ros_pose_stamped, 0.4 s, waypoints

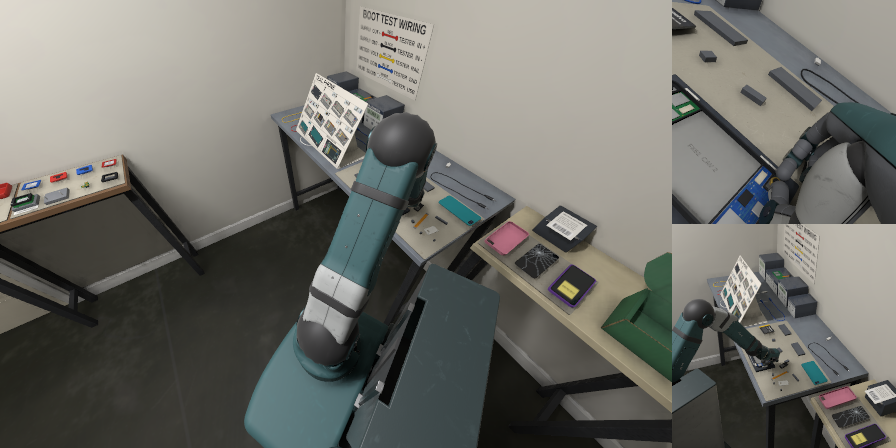R 80 -579 872, 19 -9 -98, -26 -96 4, 0, tips 18 34 106, 19 53 109, 7 43 68. Base. Head -59 50. Camera -21 107 1540, 33 -55 -77, -86 -51 0
pose: {position: {x: 0.0804, y: -0.5795, z: 0.8716}, orientation: {x: 0.986, y: -0.129, z: 0.101, w: 0.031}}
gripper: {position: 0.0000}
thumb: {thumb_x: 0.0180, thumb_y: 0.0338, thumb_z: 0.1064}
index: {index_x: 0.0190, index_y: 0.0530, index_z: 0.1087}
middle: {middle_x: 0.0066, middle_y: 0.0435, middle_z: 0.0679}
base: {forward: 0.0000, left: 0.0000, turn_left: 0.000}
head: {pan: -1.035, tilt: 0.874}

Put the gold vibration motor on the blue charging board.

pose: {position: {x: 0.0805, y: -0.5797, z: 0.8711}, orientation: {x: 0.986, y: -0.129, z: 0.102, w: 0.031}}
gripper: {position: 0.0064}
thumb: {thumb_x: 0.0178, thumb_y: 0.0284, thumb_z: 0.1064}
index: {index_x: 0.0190, index_y: 0.0570, index_z: 0.1077}
middle: {middle_x: 0.0066, middle_y: 0.0434, middle_z: 0.0679}
head: {pan: -1.033, tilt: 0.875}
